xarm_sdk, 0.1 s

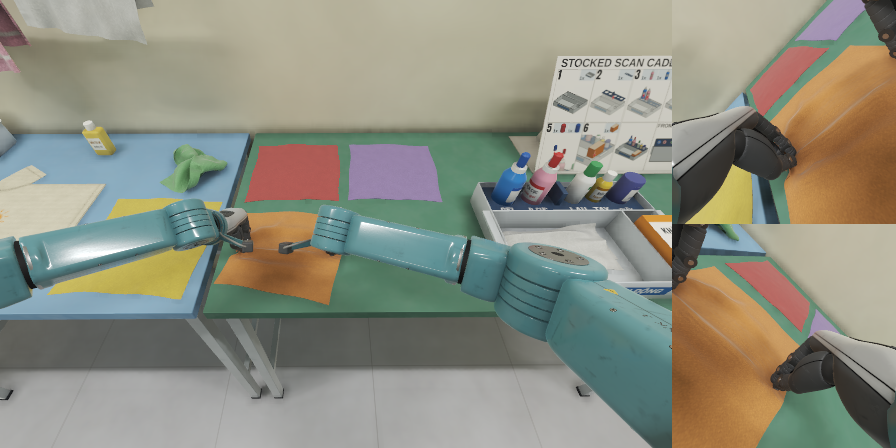R 550 10 15, 1 0 -100, 100 -5 1, 0, tips 13 44 125, 22 47 125, 5 47 125. L 562 211 15, 1 -1 -100, -100 5 -1, 0, tips 16 -40 123, 22 -51 125, 4 -45 124. Base. Head 0 49. Camera 132 0 578, 66 0 -75, 0 -100 0
right.set_servo_cartesian([549.6, 10.3, 15.3, 179.5, -0.2, 87.1])
right.set_gripper_position(0)
right.move_thumb(13.4, 44.0, 124.8)
right.move_index(21.6, 47.0, 124.5)
right.move_middle(4.7, 46.6, 125.3)
left.set_servo_cartesian([561.6, 211.0, 14.5, -179.1, -0.3, -93.0])
left.set_gripper_position(0)
left.move_thumb(15.6, -40.1, 122.9)
left.move_index(21.6, -51.1, 125.0)
left.move_middle(4.4, -44.6, 123.8)
base.move(0.0, 0.0, 0.0)
head.move(0.0, 48.8)

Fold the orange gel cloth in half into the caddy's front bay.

right.set_servo_cartesian([550.6, 9.3, 14.3, 179.4, 0.0, 87.0])
right.move_thumb(19.2, 79.1, 106.6)
right.move_index(17.7, 25.4, 112.3)
right.move_middle(4.9, 36.2, 119.4)
left.set_servo_cartesian([560.3, 213.0, 11.6, -179.5, 0.0, -92.9])
left.move_thumb(19.6, -69.1, 108.9)
left.move_index(19.0, -30.0, 114.0)
left.move_middle(5.1, -35.5, 118.7)
base.move(0.0, -0.1, 0.0)
head.move(-0.2, 48.7)
